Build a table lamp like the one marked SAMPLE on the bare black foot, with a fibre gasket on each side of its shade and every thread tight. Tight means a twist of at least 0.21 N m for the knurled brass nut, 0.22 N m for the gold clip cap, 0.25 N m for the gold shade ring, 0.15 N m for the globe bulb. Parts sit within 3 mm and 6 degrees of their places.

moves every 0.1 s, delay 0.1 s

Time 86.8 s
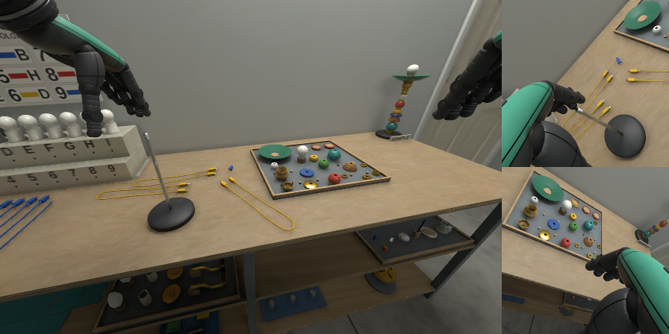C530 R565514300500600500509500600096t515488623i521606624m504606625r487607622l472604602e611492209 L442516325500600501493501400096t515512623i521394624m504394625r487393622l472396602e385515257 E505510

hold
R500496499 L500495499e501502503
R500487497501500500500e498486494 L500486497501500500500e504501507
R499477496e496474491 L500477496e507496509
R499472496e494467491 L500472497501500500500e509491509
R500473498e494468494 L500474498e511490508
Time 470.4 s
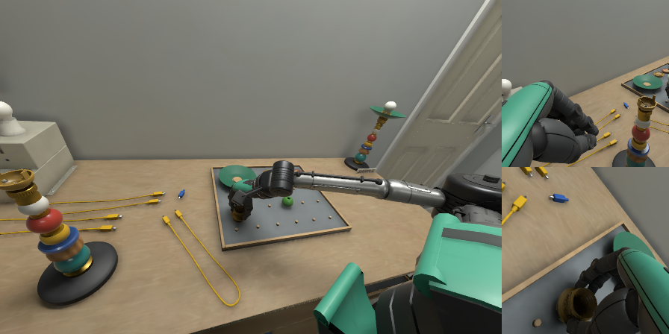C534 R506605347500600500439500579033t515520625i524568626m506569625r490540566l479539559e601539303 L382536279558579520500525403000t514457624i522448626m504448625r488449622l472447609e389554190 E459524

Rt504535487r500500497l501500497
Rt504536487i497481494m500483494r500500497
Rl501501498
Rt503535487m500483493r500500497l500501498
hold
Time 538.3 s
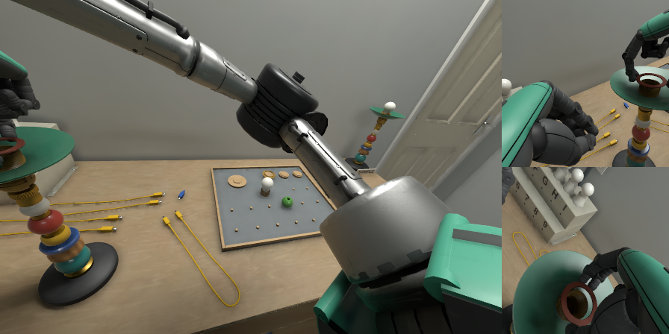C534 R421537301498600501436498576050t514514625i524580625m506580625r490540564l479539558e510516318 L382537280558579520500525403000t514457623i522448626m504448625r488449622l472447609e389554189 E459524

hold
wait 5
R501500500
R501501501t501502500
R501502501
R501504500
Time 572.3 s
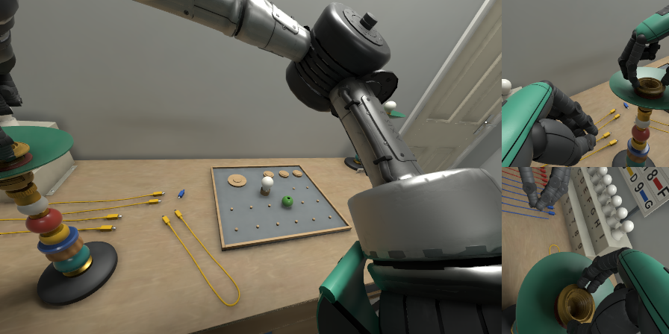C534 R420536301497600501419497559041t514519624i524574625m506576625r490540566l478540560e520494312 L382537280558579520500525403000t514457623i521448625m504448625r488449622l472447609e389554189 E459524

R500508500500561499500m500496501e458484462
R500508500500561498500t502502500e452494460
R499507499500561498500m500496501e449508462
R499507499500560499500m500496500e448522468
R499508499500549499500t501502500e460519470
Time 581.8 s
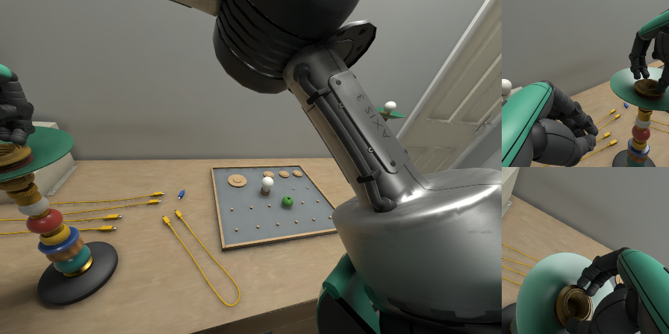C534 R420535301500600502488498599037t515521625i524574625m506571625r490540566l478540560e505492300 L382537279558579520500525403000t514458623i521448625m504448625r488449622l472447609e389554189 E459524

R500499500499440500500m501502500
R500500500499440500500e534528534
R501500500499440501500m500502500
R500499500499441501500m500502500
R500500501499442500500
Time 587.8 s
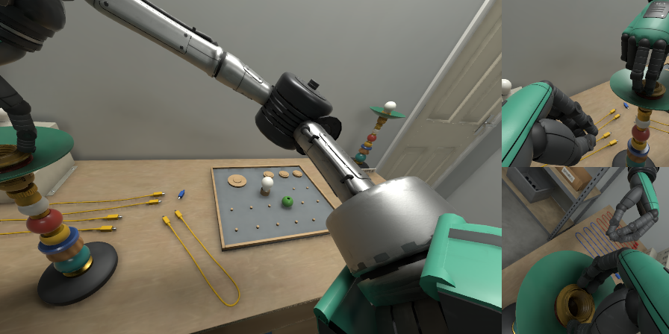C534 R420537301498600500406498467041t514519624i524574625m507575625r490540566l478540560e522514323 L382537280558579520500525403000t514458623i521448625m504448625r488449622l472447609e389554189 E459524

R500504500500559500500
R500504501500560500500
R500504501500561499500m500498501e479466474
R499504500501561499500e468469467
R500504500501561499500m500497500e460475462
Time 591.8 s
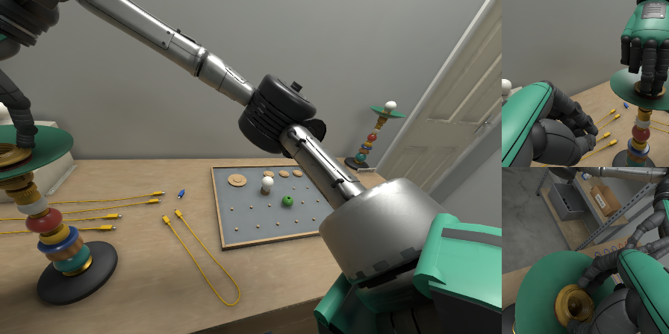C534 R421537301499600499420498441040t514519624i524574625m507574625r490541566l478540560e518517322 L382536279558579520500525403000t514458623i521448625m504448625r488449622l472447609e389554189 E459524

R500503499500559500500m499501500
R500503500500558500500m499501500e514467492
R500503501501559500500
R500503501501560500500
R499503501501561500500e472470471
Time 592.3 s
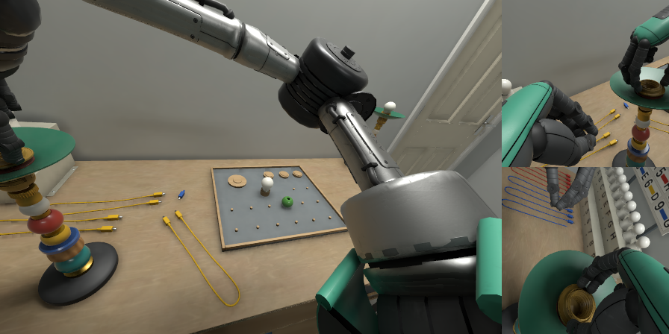C534 R420537301498600500409498542041t515519624i524574625m506575625r490541566l478540560e522502318 L382537280558579520500525403000t514458623i521448625m504448625r488449622l472447609e389554189 E459524

R499503501501561499500
R500503501501561499500m499499501e458478459
R500502500500561499500
R500502500500561499500t501501500 Li500502500
R500503500500559498500
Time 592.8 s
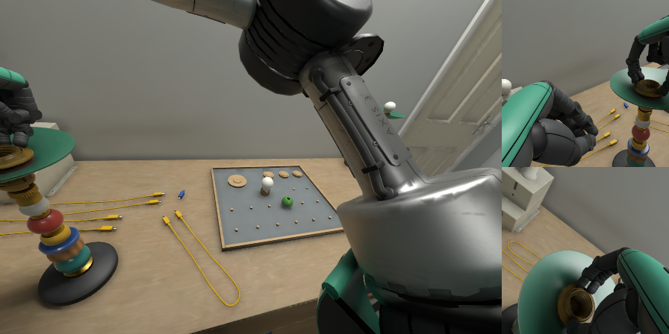C534 R420537301498600501498499600040t514519624i524574625m506574625r490541566l478540560e500494298 L382537280558579520500525403000t514457623i521448625m504448625r488449622l472447609e389554189 E459524

R500503499500547498500
R500503498500532498500m501500500
R500503499500517499500
Rt502501500m501500501
Rt502501500
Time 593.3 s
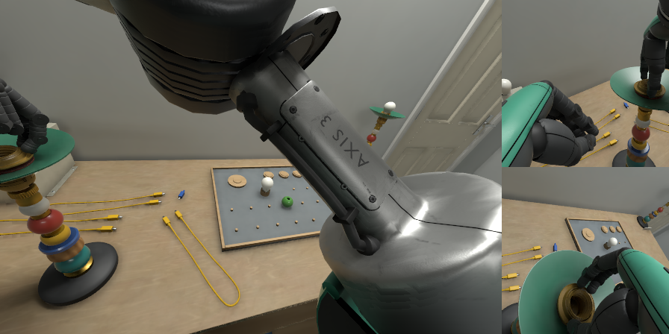C534 R420537301500600502557499582040t514519624i524574625m506574625r490541566l478540560e490495285 L382537280558579520500525403000t514457623i522448626m504448625r488449622l472447609e389554189 E459524

hold
Li500503499
R500499499500493500500t502502500
R500495499500483500500e511495513
R500495500499466500500e522498532
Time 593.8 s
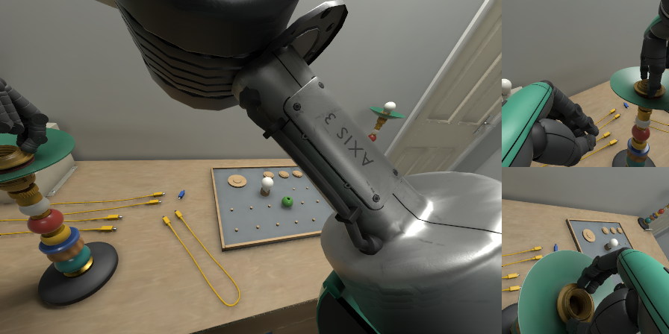C534 R421537301500600502551498586040t516520624i524574625m507574626r490541566l478540560e491494285 L382537280558579520500525403000t514458623i522449626m504448625r488449622l472447609e389554189 E459524

R501497500499451500500t499500500m499500499e535494540
R501497500500443500500t499499500
R502499499500440500500m500500499
R501499499499439500500
R500500500499440500500
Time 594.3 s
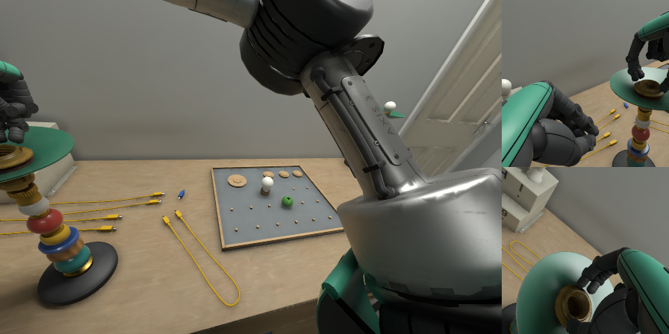C534 R420536301499600502460498592039t515520624i524574625m506574625r490541566l478540560e508493304 L382537280558579521500525403000t514458623i522449626m504448625r488449622l472447609e389554189 E459524

R500500500499440500500e535526534
R500500500499440500500
R501499500499440500500
R500499501498441500500e503535516
R499500501498442500500
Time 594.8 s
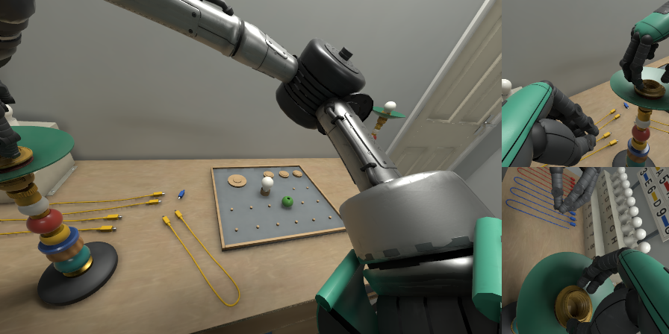C534 R421535301499600501400499495039t515520624i524574625m507574625r490541566l478540560e523510322 L382537279558579520500525403000t514458623i522449626m504448625r488449622l472447609e389554189 E459524

R499500501499442500500
R499500500499441500500e464519491
R499500499498441500500
R499502499498450500500e457502477
R500507499499465499500
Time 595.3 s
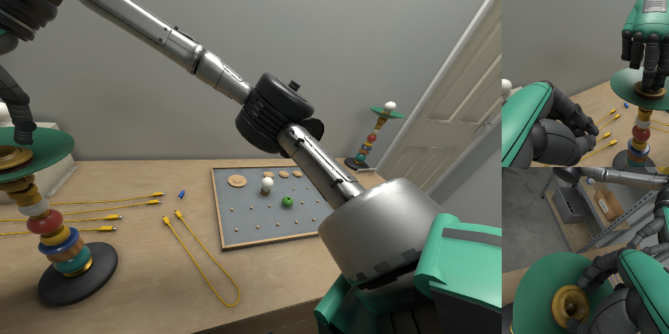C534 R420536301498600499445498416039t515520624i524574625m507574625r490541566l478540560e510519319 L382537280558579520500525403000t514458623i522449626m504448625r488449622l472447609e389554189 E459524

R500506499500486499500
R501503499500506499500
R502502500500528499500
R501501500500547500500
R501501499500557500500
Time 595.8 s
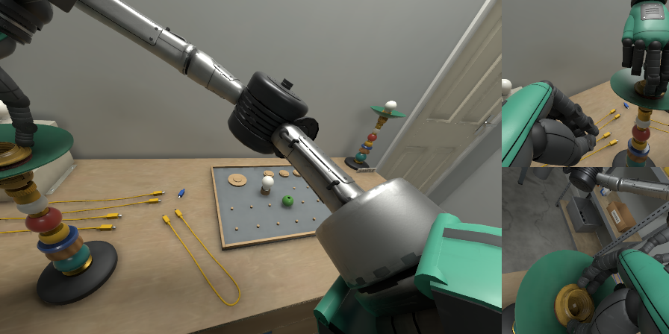C534 R421537301499600499440499420040t514519624i524574625m507574625r490541566l478540560e507519317 L383536279558579520500525403000t514458623i522449626m504448625r488449622l472447609e389553189 E459524

R500502499500559500500e542483512 Lt501496500
R500502499500558501500m499500501 Li499503499
R500502500500558501500
R500503500500558500500e503466487
R499503500500560499500t501501500 Lt501497499
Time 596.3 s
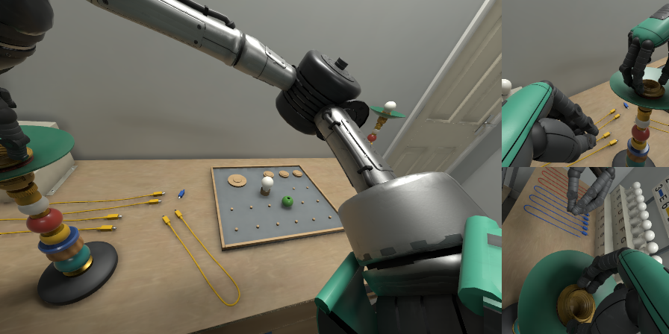C534 R421537301498600500401498513040t515519624i524574625m506574625r490541566l478540560e524510322 L382537279558579520500525403000t514457624i521448626m504448625r488449622l472447609e389554189 E459524

R499503500501561499500m500500501 Li500503499
R500504501501561499500e467472468
R500504501501561499500e461475461
R500503500501561499500e456483457
R500503500501560499500t500502500
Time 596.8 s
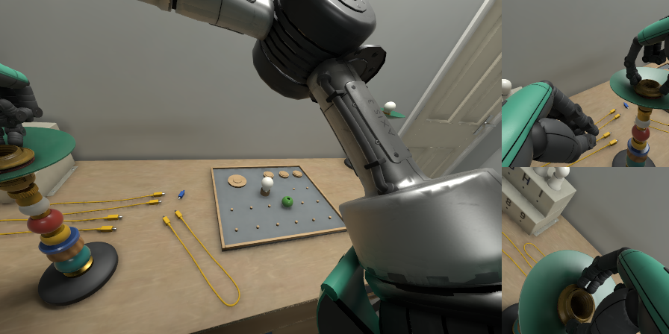C534 R420537301498600501467498594040t515519624i524574625m506574625r490541566l478540560e512494308 L382537280558579520500525403000t514457624i522448626m504448625r488449622l472447609e389554189 E459524

R500503500500560499500e450514464
R500504499500553498500e458513462
R500504499500538498500e472503463
R500503498500523499500e485498472
hold
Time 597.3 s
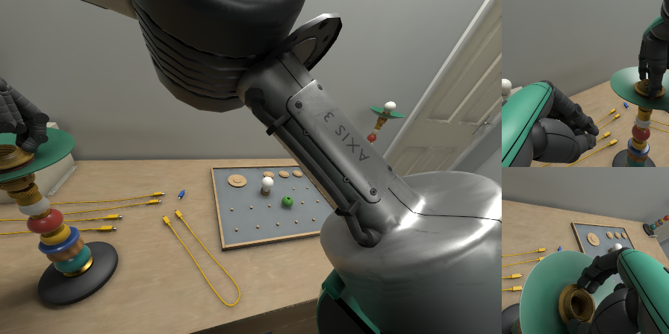C534 R420537301500600502553498585040t514519624i524574625m506575626r490541566l478540560e492495288 L382537280558579520500525403000t514457624i522448626m504448625r488449622l472447609e389554189 E459524

Rt502501501
hold
hold
R500499499499492499500
R500496500499480499500t502500500e513497518
R501495500500463500500e525499536
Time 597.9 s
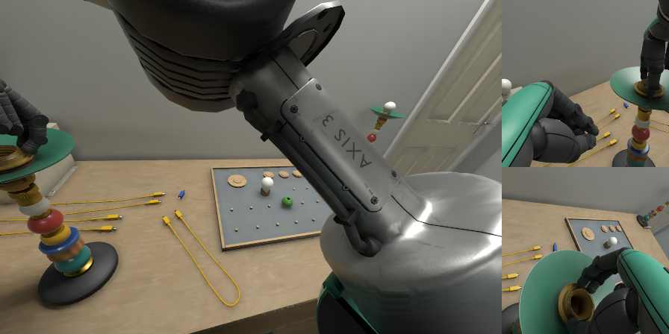C534 R420537301500600502553499585039t516520625i524574625m506575626r490541566l478540560e491494285 L382537280558579520500525403000t514457624i522448626m504448625r488449622l472447609e389554189 E459524

R501496500500448500500t500499499e538494541
R502498500500441500500t499499499m500500499e545492539
R502498499499440500500
R501499499499440500500t499500500
R500500500499440500500
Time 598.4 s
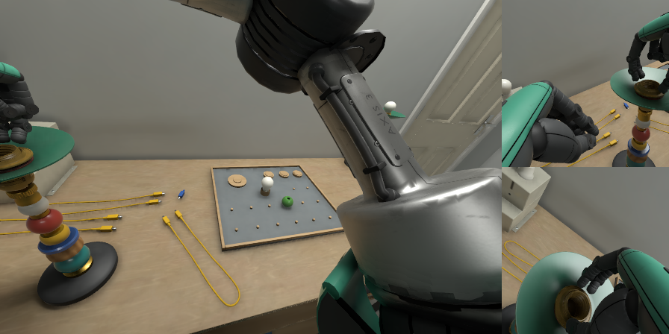C534 R420536301499600501456498590040t516519624i524574625m506574625r490541566l478540560e514495309 L382537279558579521500525403000t514457624i522448626m504448625r488449622l472447609e389554189 E459524

R500500500499440500500
R500500500499440500500
R500500500499440500500e513534521
R500499500499441500500
R500499500498442500500
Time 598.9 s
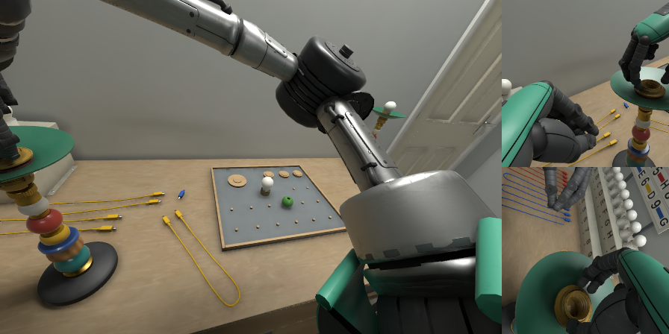C534 R421536301499600501401499512040t515520624i524574625m506575625r490541566l478540560e524508321 L382537280558579520500525403000t514457624i522448626m504448625r488449622l472447609e389554189 E459524

R499500500498442500500
R499500500498441500500e461516489
R499500500498441500500
R499503499499452500500e458500476
R500507498499468499500
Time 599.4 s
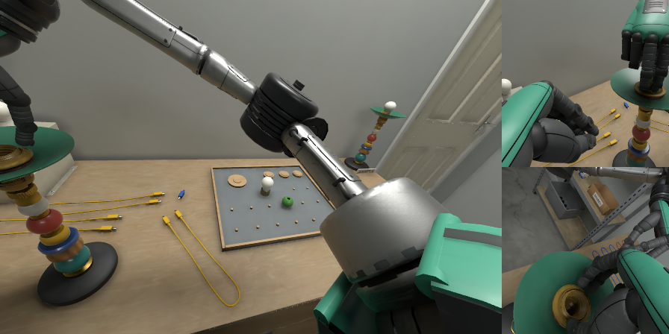C534 R420536301498600499448498414040t515520624i524574625m506575625r490541566l478540560e505519316 L382537280558579520500525403000t514457624i522448626m504448625r488449622l472447609e389554189 E459524

R501505498499490499500
R501504499500510499500
R501502500501532500500
R501501500500550500500
R501501499500558500500
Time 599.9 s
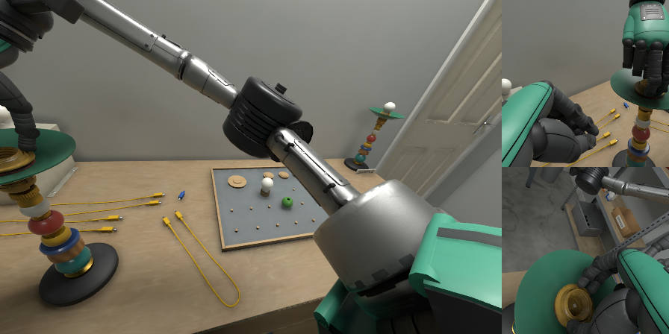C533 R420539301499600500438499422041t514519624i524574625m506575625r490541566l478540560e512521321 L382538280558579520500525403000t514457624i522448626m504448625r488449622l472447609e389554189 E459524

R500502499500559500500e538479510
R500502499500559501500m500499501
R500503500500558501500
R500503500500558500500
R500503500500560500500e485465478
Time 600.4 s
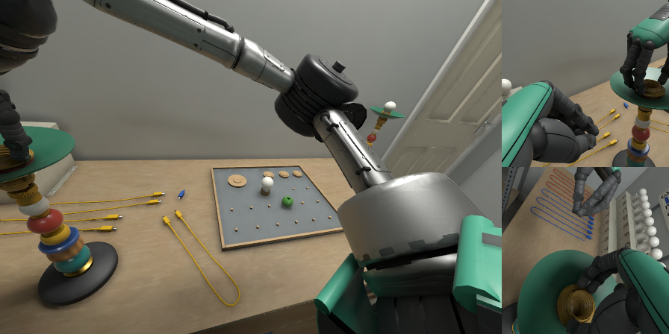C534 R420538301498600500400498506040t515519624i524574625m506575625r490541566l478540560e524510322 L382537280558579520500525403000t514457624i522448626m504448625r488449622l472447609e389554189 E459524

R500504500500561499500m500499501
R500504501500561499500e465473467
R500504500501561499500e458477460
R500503500501561499500t501501500e455485457
R500503499500561499500
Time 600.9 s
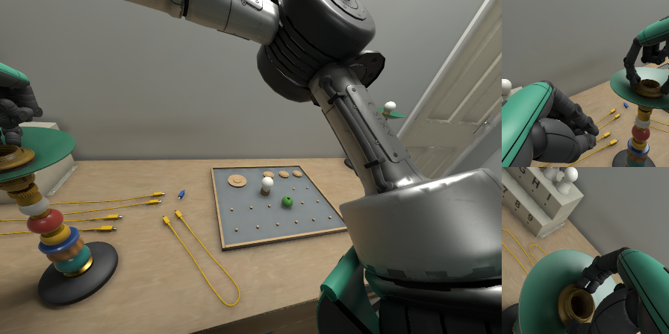C534 R420538301498600501460498592040t515519624i524574625m507575625r490541566l478540560e511494307 L382537280558579520500525403000t514457624i522448626m504448625r488449622l472447609e389554189 E459524

R500503499500561498500m499499501
R500504499500551498500
R500504499500535498500
R500504499500519499500
R500503499500508500500m500499500
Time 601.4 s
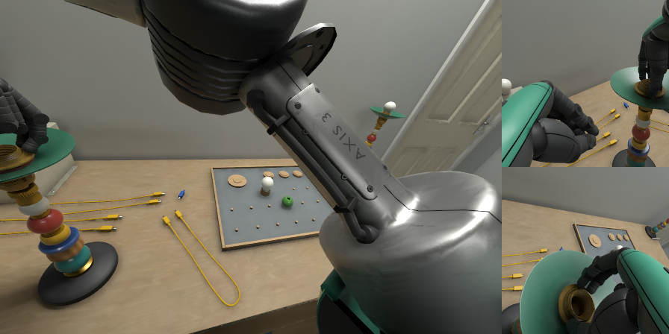C534 R420538301500600502554498584040t515519624i524574625m506574626r490541566l478540560e490496286 L382537280558579520500525403000t514457624i522448626m504448625r488449622l472447609e389554189 E459524

hold
hold
hold
R500499498499491499500
R500496499499480499500t501501501e513496517
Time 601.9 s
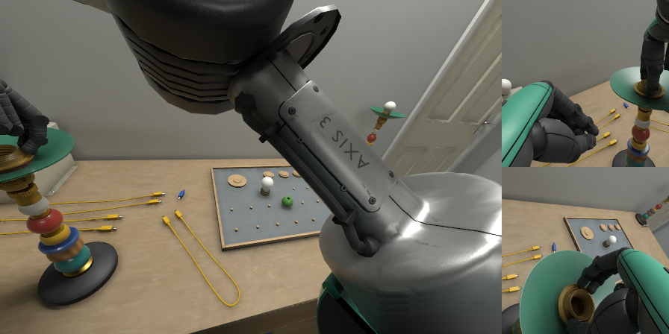C534 R420537301500600502556498583040t515519624i524574625m506574626r490541566l478540560e491495286 L382537280558579520500525403000t514457624i522448626m504448625r488449622l472447609e389554189 E459524

R501495500500463500500m500500499e525498535
R501496500500448500500t499500500e538493540
R501498500499441500500e544493539
R501498499499440500500
R501500499499440500500
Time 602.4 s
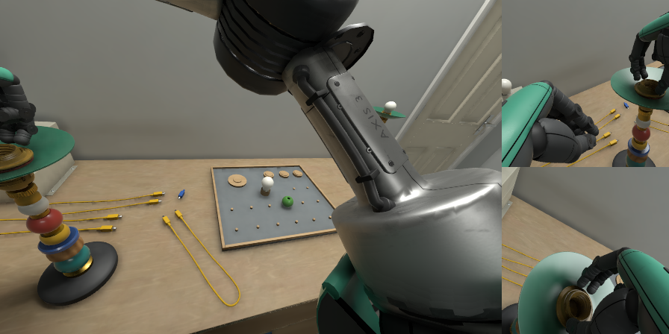C534 R420536301500600502477498597039t515520625i524574625m506574625r490541566l478540560e509493305 L382537279558579520500525403000t514457624i522448626m504448625r488449622l472447609e389554189 E459524

R501500499499440500500
R501500500499440500500
R500499500499440500500e525533528
R500499500499440500500
R500499501499441501500
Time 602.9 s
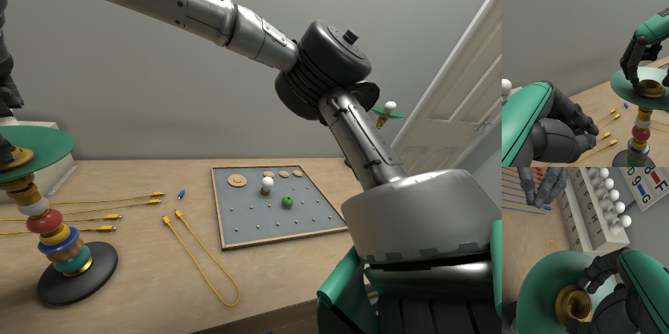C534 R421536300499600501406499533039t515520625i524574625m506574625r490541566l478540560e523504319 L382537279558579520500525403000t514457624i522448626m504448625r488449622l472447609e389554189 E459524

R499500501498442500500e489531507
R499500501498443500500
R499499500498441500500
R499500499499441500500e452507479
R499501498499452499500
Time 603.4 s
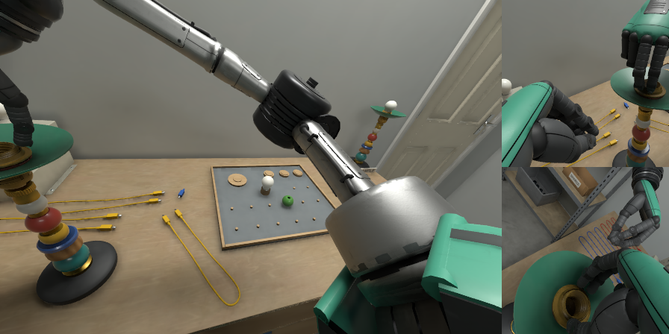C534 R421535301498600500425498434039t515520624i524574625m506574625r490541566l478540560e514518321 L383536279558579520500525403000t514457624i522448626m504448625r488449622l472447609e389553189 E459524

R500502498499468499500
R501503499499483499500
hold
hold
hold
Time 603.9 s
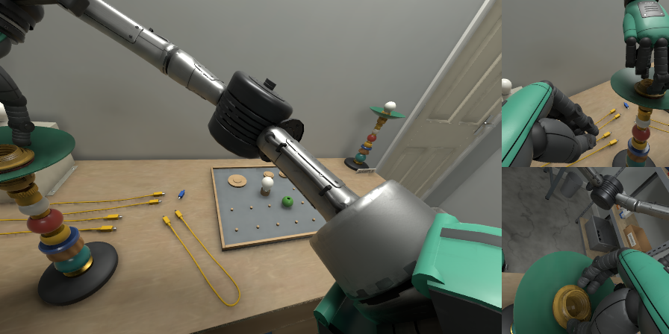C534 R420537301499600498468498405039t515520624i524574625m506574625r490541566l478540560e500519313 L382537280558579520500525403000t514457624i522448626m504448625r488449622l472447609e389554189 E459524

hold
R500508499t500502500i500499500e504501503
R500516500t500507499i500497500m500498500r500500499l501500499
R500513500t500502500i500499500m500499500r500500501l500499500
Rt501507499i500498499m500497500r500500499l500500499
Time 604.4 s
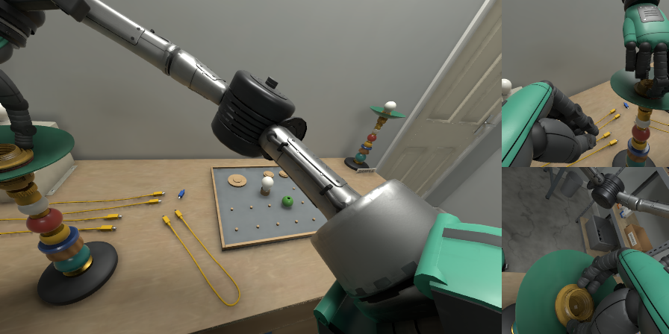C534 R420538301498600498468498405040t514519624i524573625m506575624r490541565l479539559e501519314 L382536279558579520500525403000t514457624i522448626m504448625r488449622l472447609e389554189 E459524

Rt501509499i500498499r500500497l500500497
hold
Rt501511499i500498500m500497501r500500497
Ri500497500m500496501r500500497l501501498
hold
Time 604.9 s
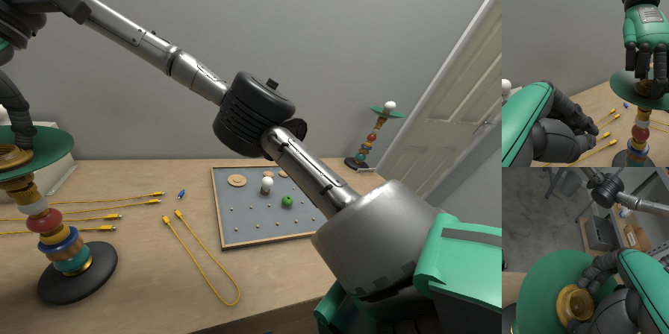C534 R420538301498600498468498405040t514519624i524573625m506574624r490540562l479539556e501519314 L382537279558579520500525403000t514457624i522448626m504448625r488449622l472447609e389554189 E459524

R499510501500507499500r500500497l501501498
R499511501500518499500
R499511501500524499500r500501497l500500498
R499511501500526498500
R499511501499526498500l500500498e525501513
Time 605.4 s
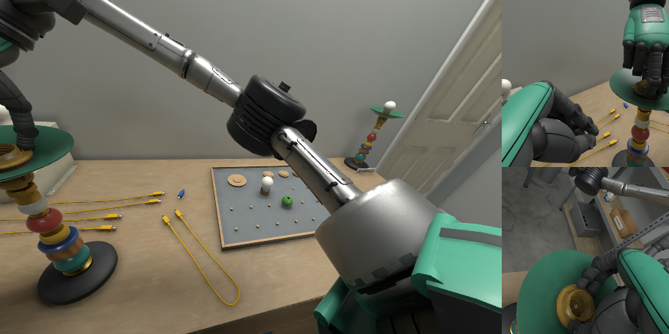C534 R420538301497600499449498414040t513519624i524572625m506574624r490541559l479541554e507520318 L382536279558579521500525403000t514457624i522448626m504448625r488449622l472447609e389554189 E459524

R499511501499526498500e524496510
R500511501500526498500r499501499l500501499e523498509
R500512500500527498500e520496507
R499512500500527498500t503509499i499498500m500497500r500501499e518495505
R499512501500526498500e514490502
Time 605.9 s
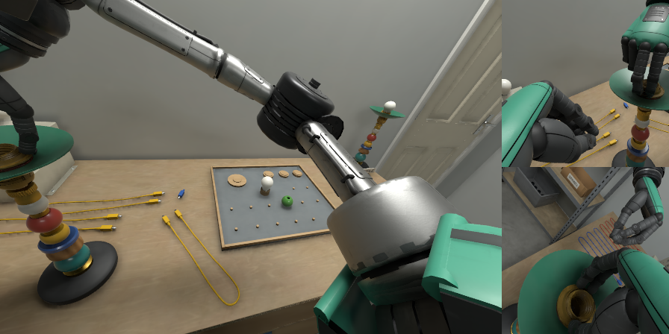C534 R420538301497600499415497447039t512519624i524572625m506574624r490542557l478541552e519517323 L382537279558579520500525403000t514457624i522448626m504448625r488449622l472447609e389554189 E459524

R500512500500526498500t503509499r500500501l500500501
R500512500500526498500
R499512501500526498500
R499512501500526498500
R499513500500527498500t503510499m500497500r500501499l501500499
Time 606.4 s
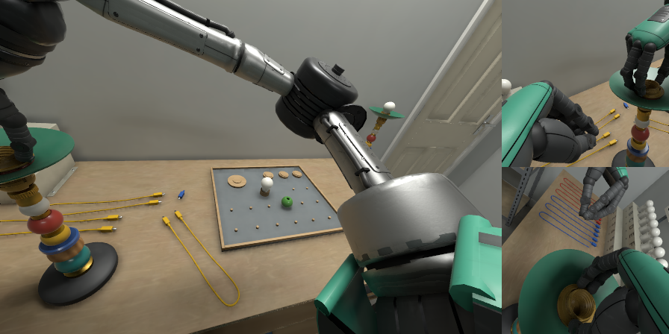C534 R420539301496600500400496492038t513520624i523573625m506573624r490542557l478541552e525511323 L382537280558579520500525403000t514457624i522448626m504448625r488449622l472447609e389554189 E459524

R499513500499527498500e498483492
R500513501499526498500e496483491
R499513501500526498500e492487491
R499513500500519498500
hold
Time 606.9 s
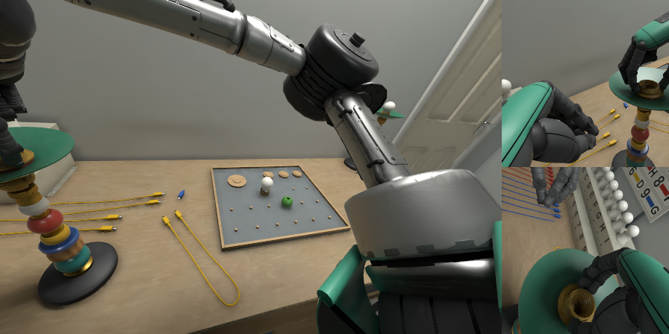C534 R420538301496600501408496538038t513521624i524574625m506573624r490543557l479541552e524502319 L382537280558579521500525403000t514457624i522448626m504448625r488449622l472447609e389554189 E459524

R499513501
hold
hold
R499513501500511498500
R499513501499522498500
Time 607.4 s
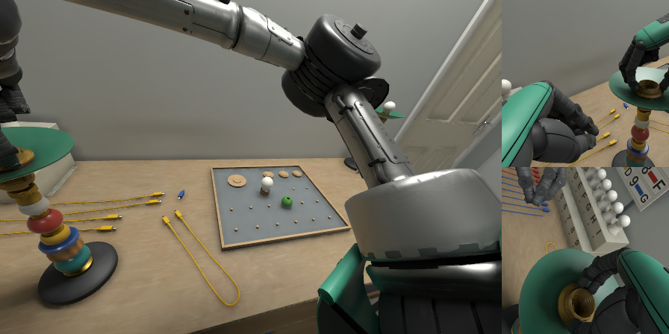C534 R420538301496600501413496550038t513521624i524574626m506573624r490543557l479541551e523501318 L382537280558579521500525403000t514457624i522448626m504448625r488449622l472447609e389554189 E459524

R499513501499526498500
R499513501499526498500e482490486
R499513501500526498500e480490484
R499513501500526498500e478493484
R499513501499526498500e480495485
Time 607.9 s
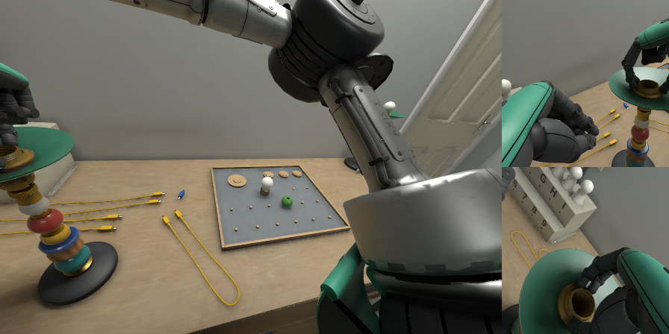C534 R420538301497600502445497584038t513521624i524574626m506573624r490543557l479541551e515494310 L382537280558579521500525403000t514457624i522448626m504448625r488449622l472447609e389554189 E459524

R499513501499526498500
R500513501500527498500
R500513500500527498500
R499513500499526498500
R499514501499526499500
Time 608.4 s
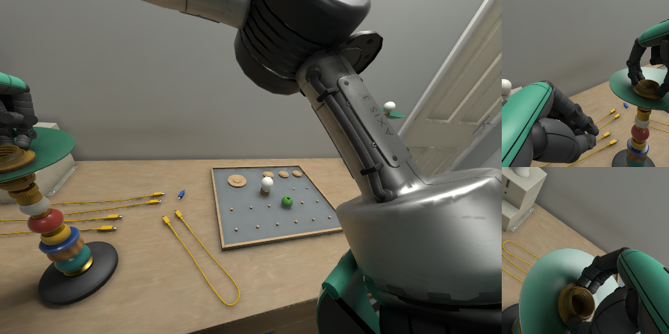C534 R420538301498600502485497599038t514522624i524575626m506574624r490543557l479541551e507493303 L382537280558579521500525403000t514457624i522448626m504448625r488449622l472447609e389554189 E459524

R499513501499526499500
R499513500499526498500
R499513500500526498500e478516489
R499513500500525498500e478516488
R499514500499525498500e481508481
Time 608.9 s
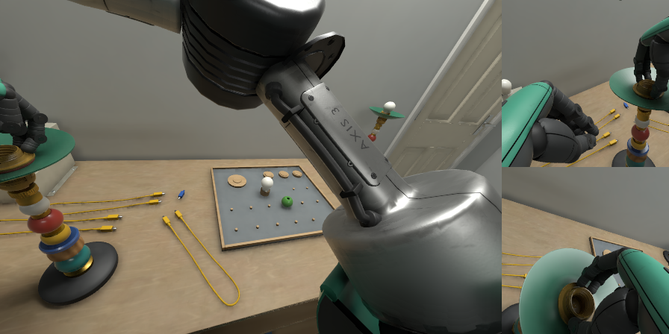C534 R420538301499600502532498595038t514522624i524575626m506574624r490543557l479541551e496496295 L382537280558579521500525403000t514457624i522448626m504448625r488449622l472447609e389554189 E459524

R500514500499524499500e485500477
R499513500500516499500e490500483
Re495503494
hold
hold
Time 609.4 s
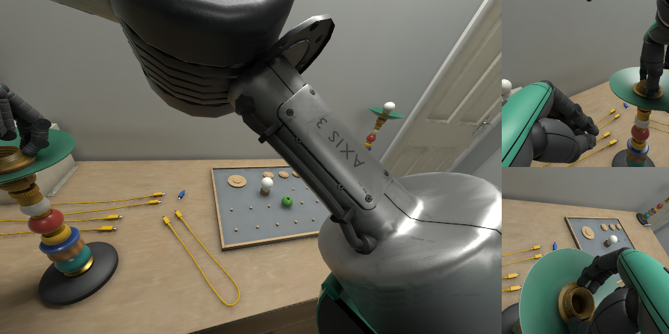C533 R420538301499600502557499582038t514522624i524575626m506573624r490543557l479541551e490496287 L382537280558579521500525403000t514457624i522448626m504448625r488449622l472447609e389554189 E459524

R499512500499498498500t501507499r500500499
R500503500499491498500t501503500i500498500m500499500
R500495500499481499500t499500500i501500500m501500500r500500501e511498516
R500493501500464500500t499500500i501500500m500500499r500500501e524495530
R501495501500449500500i500501500m500501500e539485533
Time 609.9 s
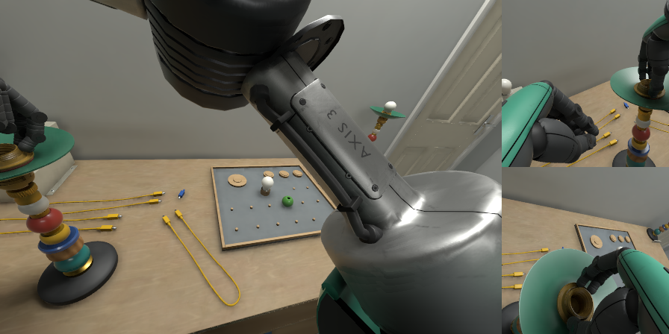C534 R421537300500600501539499592037t515522624i524575626m506574624r490543557l479541551e493495289 L382537279558579520500525403000t514457624i522448626m504448625r488449622l472447609e389553189 E459524

R502497500500441500500i499500500m499500500e546486535
R502499499500440500500m500499500
R500500500499440501500
R499501501499440500500t500499500m500500501r500498503l500499501
R500500501499439500500t500498500m500501501r500497504l500498505e534529535
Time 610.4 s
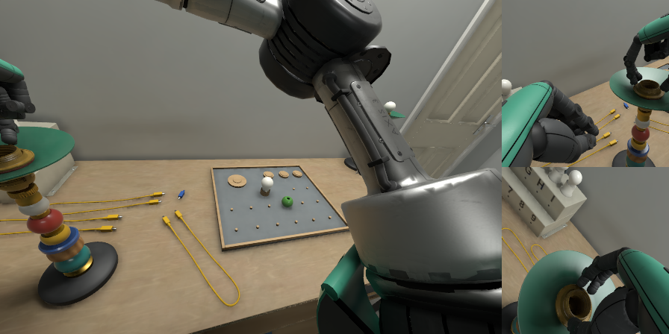C534 R420536301499600501438498578038t515521624i524575626m506573624r490542557l479541551e514494309 L382537280558579521500525403000t514457624i522448626m504448625r488449622l472447609e389554189 E459524

R501499500499439500500r500497504l500499504
R501499500499441501500r500499503l500500503e514534522
R500500501498442501500r500500502l500500502
R499500501498442500500r500500502
R498499501498442500500r500500502l500500502e473526499
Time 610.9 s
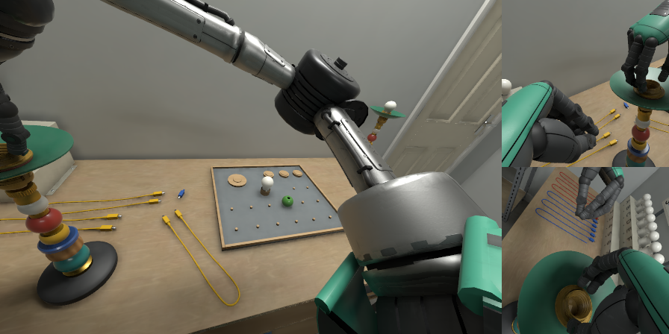C534 R421536301499600501402499481040t515520624i524575626m506574625r490540563l478540557e524510322 L382536279558579520500525403000t514457624i522448626m504448625r488449622l472447609e389554189 E459524

R499500500498441500500r500500502
R499500499499441500500l500500502e452509479
R499502499499452500500r500501502
R499502499499468500500l501499501
R500503500499484499500
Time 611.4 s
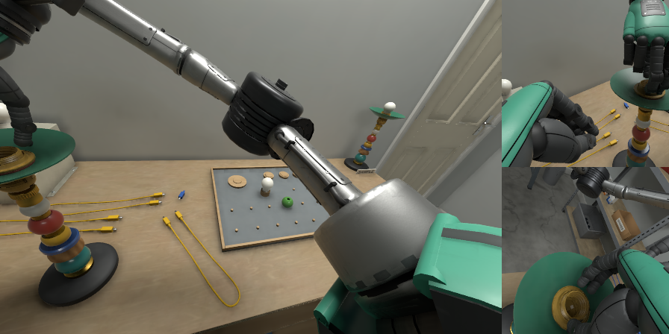C534 R420537301498600499459498409040t515519624i524575626m506574625r490540565l478540559e505519316 L382537280558579520500525403000t514457624i522448626m504448625r488449622l472447609e389554189 E459524

R501501499
R501500499500499500500e501496500
hold
hold
R500499500
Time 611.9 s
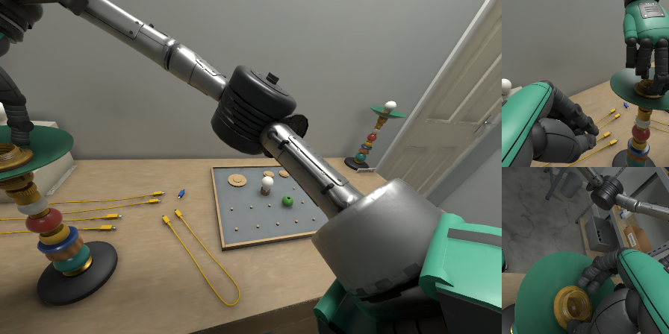C534 R421537300499600498468498405040t515519624i524575626m506574625r490540566l479539559e501517313 L382536279558579520500525403000t514457624i522448626m504448625r488449622l472447609e389554189 E459524

R500503500t501501500i500498499
R500512500t501506499i500496499m500498499r500500499l500500499
R500516500t500501500i500499500m501500500r499500500l500500501
Rt501505500i500498500m500498500r500500499l500500499
Rt501507500i500497500r500500497l500500498
